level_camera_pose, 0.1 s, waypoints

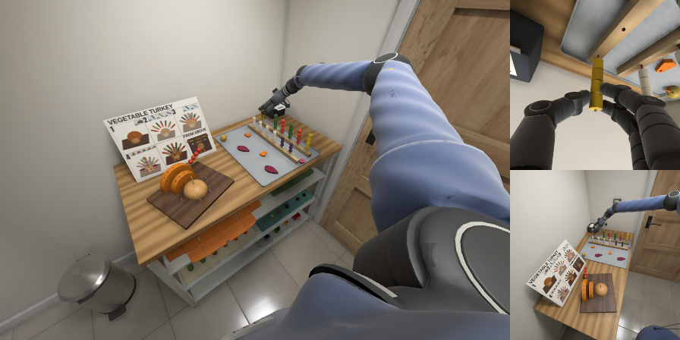R 53 544 1120, -64 70 32, -41 4 -91, 11, tips 0 -17 176, 15 17 177, -15 17 178. Base. Camera 665, 0 70 72, 100 0 0
R513636530436570532459504409011t500500500i500500500m500500500 B500500500

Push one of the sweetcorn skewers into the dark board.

R513636530436570532459504409000t500523489i500484494m500481492
